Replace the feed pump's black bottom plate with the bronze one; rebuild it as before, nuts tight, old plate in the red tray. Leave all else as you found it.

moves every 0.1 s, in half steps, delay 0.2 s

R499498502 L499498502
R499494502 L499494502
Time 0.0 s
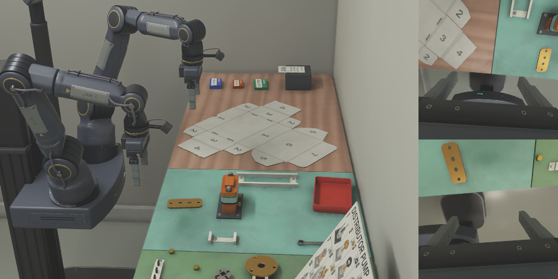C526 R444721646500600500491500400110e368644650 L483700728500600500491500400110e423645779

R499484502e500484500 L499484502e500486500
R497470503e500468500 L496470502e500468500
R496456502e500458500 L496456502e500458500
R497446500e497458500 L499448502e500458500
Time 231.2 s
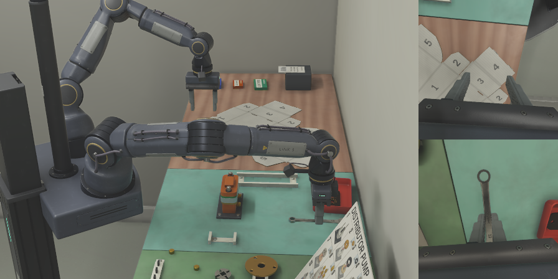C526 R565743619500600500513500599011e491667598 L489717748500600500401500510065e419630769

R425468581502530501500
R426472579500532500500
R426476579500536500500
R425478581502538501500
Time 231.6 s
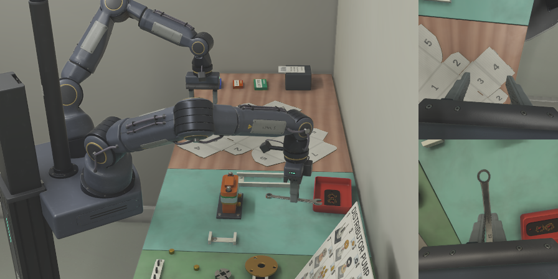C526 R549736636500600500534500594011e484653598 L489717748500600500401500510065e419630769

R426480582502540501500e485462522
R426482582500540500500e488466524
R425484581500538500500
R424484582502538501500
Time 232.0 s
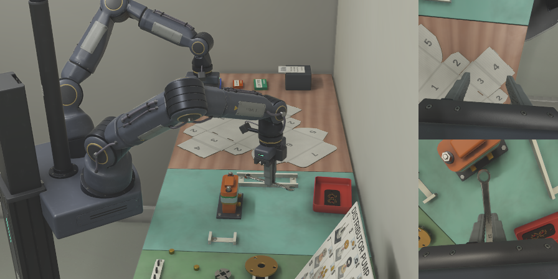C526 R534732653500600500559500580011e480643603 L489718748500600500401500510065e419630769

R425488581502536501500
R425490581500534500500
R425494581500532500500e508484538
R426496579500528500500e513492538
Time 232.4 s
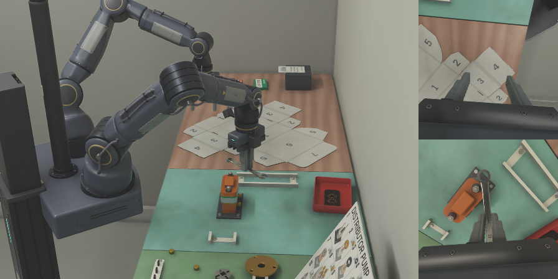C526 R517730670500600500579500562011e478636611 L489717748500600500401500510065e419630769

R424504582502522501500
R430510574502516501500
R449522554500510500500
R469534532500506500500
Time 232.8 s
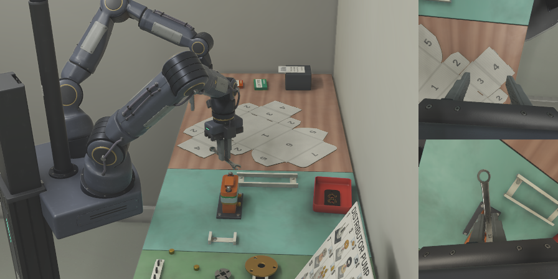C526 R502731686500600500588500548011e481635620 L489717749500600500401500510065e419630769

R485532516
R493522505
hold
R498502499
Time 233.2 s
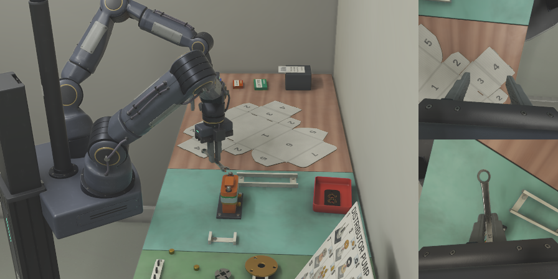C526 R498737691500600500589500546011e486637625 L489717749500600500401500510065e419630769

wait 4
R498498499
hold
R498498499
R498498499
hold
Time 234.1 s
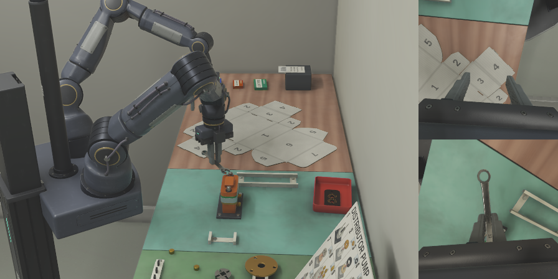C526 R498738690500600500589500546011e486637625 L489717748500600500401500510065e419630769

hold
R500498497
R502498494
R505498491
R506498489
R507498488
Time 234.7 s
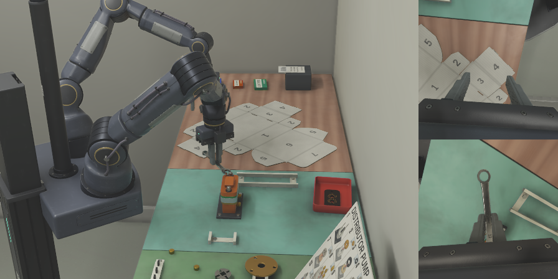C526 R499738689500600500589500546011e485637624 L489717748500600500401500510065e419630769

R506498489
R503498493
hold
hold
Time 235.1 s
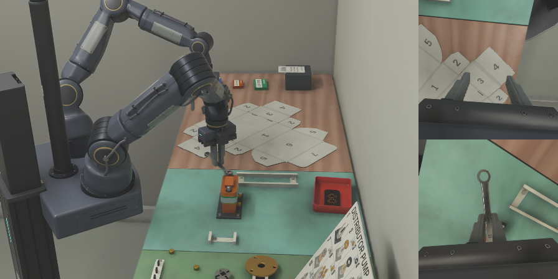C526 R500738687500600500589500546011e485637623 L489717748500600500401500510065e419630769

hold
R500498497
R504498495500502500500
R511498499500516500500
R516498505500528500500
R518500507498534499500e511508509
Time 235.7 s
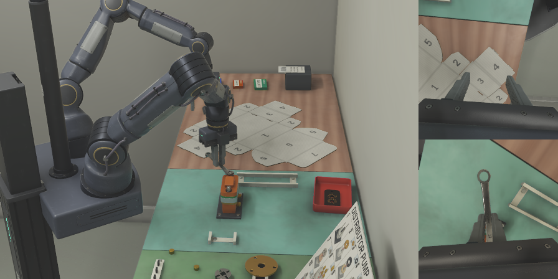C526 R501737687500600500590500544011e485637622 L489717748500600500401500510065e419630769

R521500506498538499500
R522500505500540500500
R523498503500542500500
R524498502500542500500
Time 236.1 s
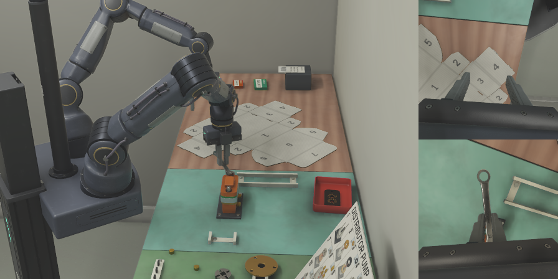C526 R505738688500600500598500522011e486638624 L489717748500600500401500510065e419630769

R523498500500540500500
R522498498500540500500
R524498496500540500500
R524498496501542498500
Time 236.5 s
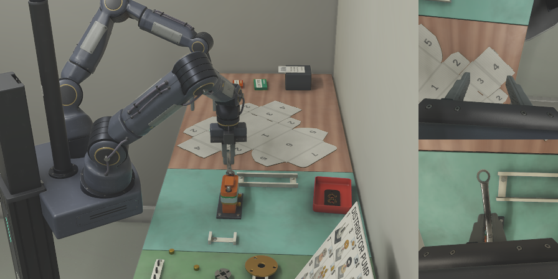C526 R510738689500600500600500495011e487638626 L489717749500600500401500510065e419630769

R523498493500542497500
R525498492500542497500
R523498490500544497500
R523498488500544497500
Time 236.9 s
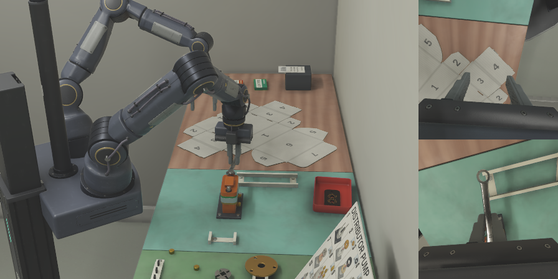C526 R514738688499600500595501470011e487638627 L489717749500600500401500510065e419630769

R524498486498544499500e503502500
R523498485498546499500
R521498484500542497500
R513498487500530497500
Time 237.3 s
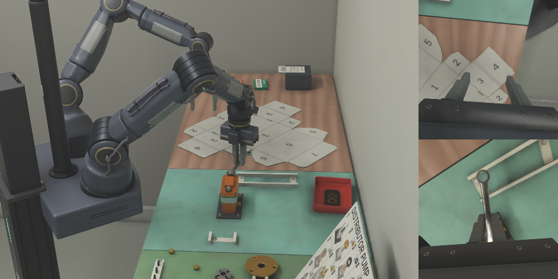C526 R518738686499600500584501446011e487638627 L489717749500600500401500510065e419630769

R508498491
hold
hold
R498498499498498499500
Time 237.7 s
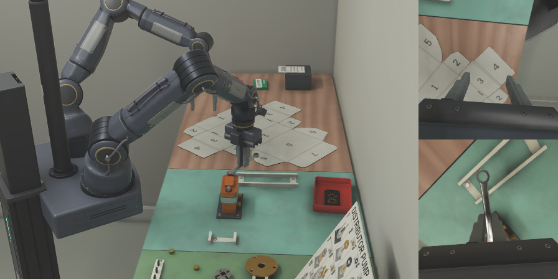C526 R520737685499600500577501436011e487637627 L489717749500600500401500510065e419630769

R495500503498488499500
R499500514498488499500
R506496525
R511490532
R509484528
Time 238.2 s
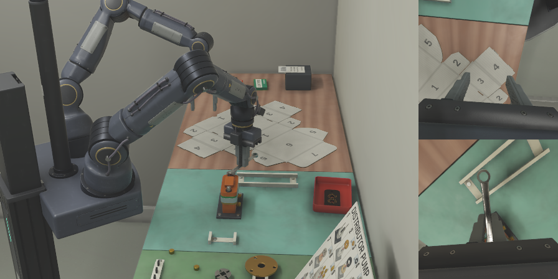C526 R520738687500600500580500440011e488638629 L489717748500600500401500510065e419630769

R504472514501512498500
R498462490501530498500
R490464451500560500500
R485474416500588500500e450462460
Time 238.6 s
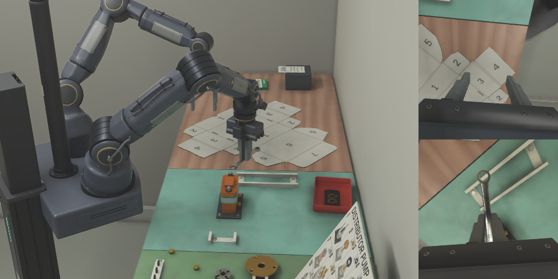C526 R522734691500600500576500435011e486636631 L490718749500600500401500510065e419630769

R483484399500600500500
R484490389500606500500
R483494391500604500500
R482496388500604500500
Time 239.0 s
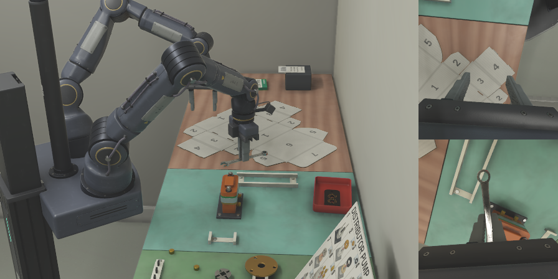C526 R519729674500600500522500402011e474627622 L489717748500600500401500510065e419630769

R483500391500604500500
R483504391500604500500
R483510391499604502500
R484514395500602500500
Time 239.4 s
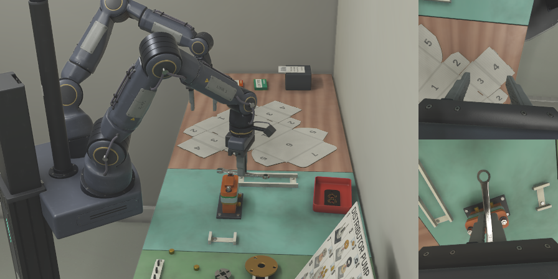C526 R517729650500600500448500415011e462621618 L489717748500600500401500510065e419630769

R487524423500586500500
R490534451500568500500
R494532479499538502500e518512491
R497522495498512499500
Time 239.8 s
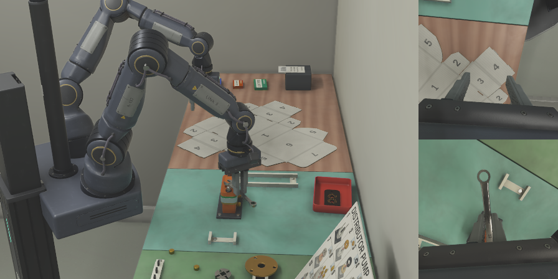C526 R514733631500600501405500468011e460621616 L489717748500600500401500510065e419630769

hold
R497500503
hold
hold
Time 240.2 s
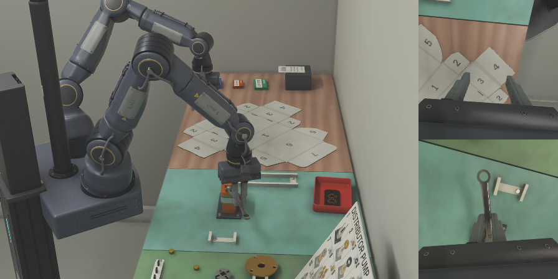C526 R514738629500600500402500478011e462622615 L489717748500600500401500510065e419630769

R496498505
R495498506
R494498511
R492498514
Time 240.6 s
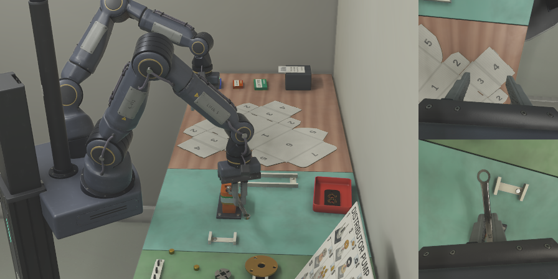C526 R514738630500600500403500478011e462622615 L489717748500600500401500510065e419630769

R490498515
R490498512
R494498508
hold
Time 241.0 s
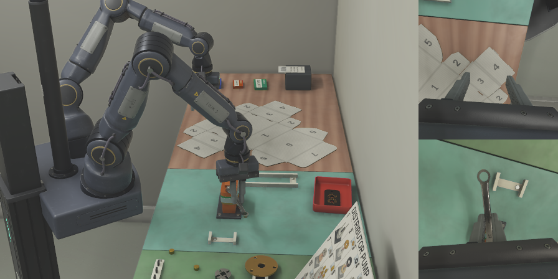C526 R513738632500600500403500478011e461622616 L489717748500600500401500510065e419630769

hold
R497498500
hold
R495498503
R492498507500504500500
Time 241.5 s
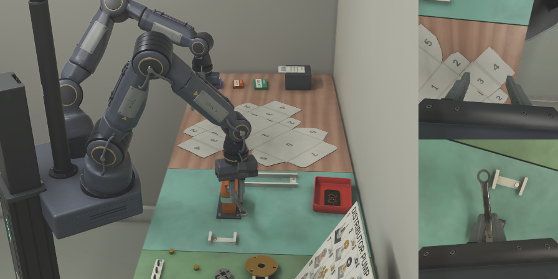C526 R512738633500600500403500478011e461622616 L489717748500600500401500510065e419630769

R486498504500516500500
R480498499500530500500
R477496500500536500500
R474496500499540502500
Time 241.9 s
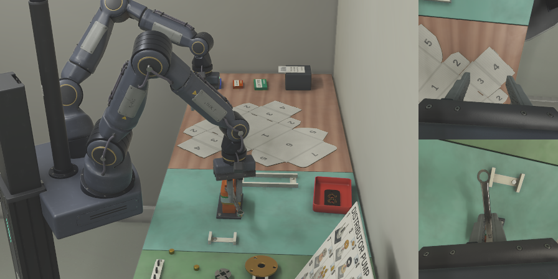C526 R510738634500600500401500488011e460621617 L489717748500600500401500510065e419630769

R473496501500542503500
R472496503502542501500
R473496504502542501500
R474496507502542501500
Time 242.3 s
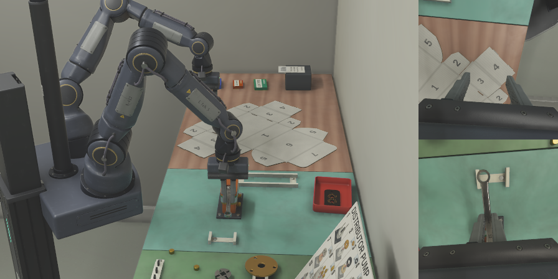C526 R506738633500600500401500514011e457619617 L490717748500600500401500510065e419630769

R472496509502542501500
R474496510502544501500
R474496513502544501500
R476496514502544501500
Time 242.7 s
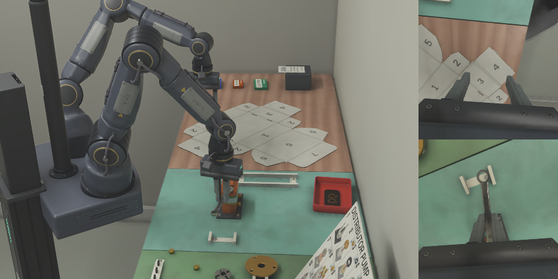C526 R501738635500600499409500541011e455618618 L490717748500600500401500510065e419630769

R475496516502544501500
R476496517502544501500
R478496518502544501500
R479496519503544500500
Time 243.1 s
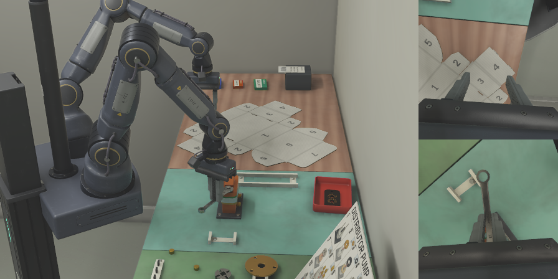C526 R497738637500600499423500564011e453617619 L490717748500600500401500510065e419630769

R483498517503538500500
R486498517503530500500
R486498517502528501500e499494517
R489498514503526500500e500492526
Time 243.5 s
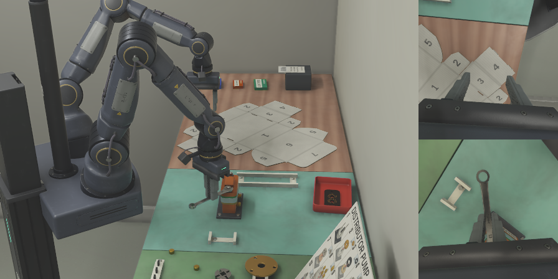C526 R494738639500600499439501580011e452616620 L489717748500600500401500510065e419630769

Re501494518
hold
R495496506
hold
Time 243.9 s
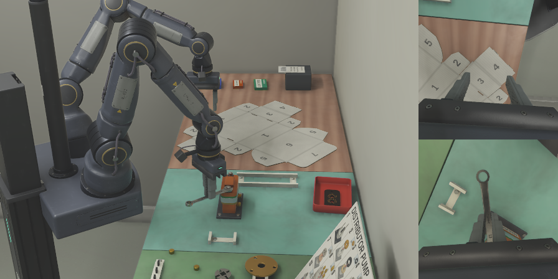C526 R493738640500600499446501584011e452615623 L490717748500600500401500510065e419630769

R496496505502504501500
R500496500502494501500
R498496493502488501500
R491498482
R480496477
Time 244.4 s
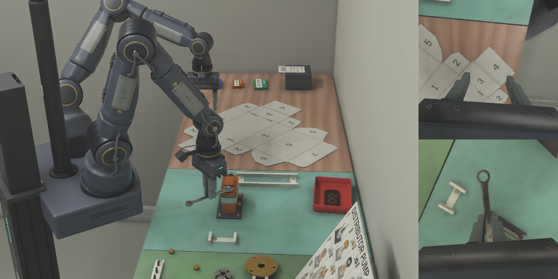C526 R494738640499600500443500582011e452615623 L489717749500600500401500510065e419630769

R477490474
R482480478500494500500
R493468487500482500500
R513468490500460500500
